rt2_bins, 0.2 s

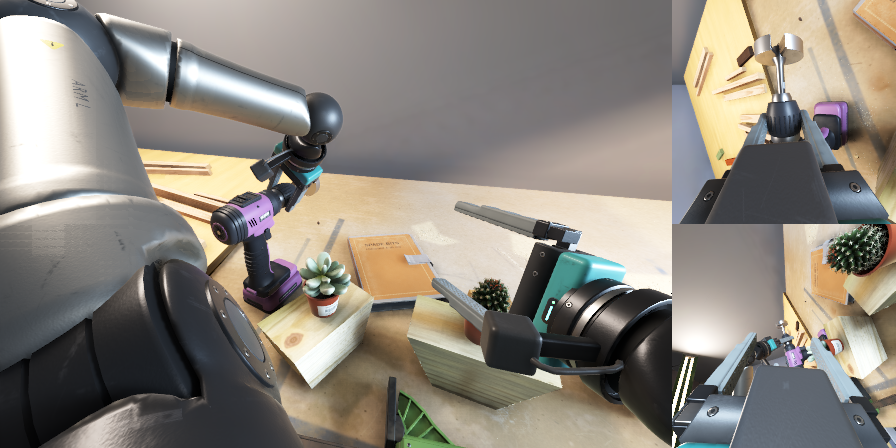R 306 233 286, 26 93 -25, -34 -15 -93, 80. L 242 600 215, -7 63 -77, 36 -70 -61, 45. Camera 57 77 478, 44 73 -52, 86 -52 0

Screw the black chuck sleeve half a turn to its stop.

0 128 128 128 128 128 128 0 129 128 127 112 120 129 143
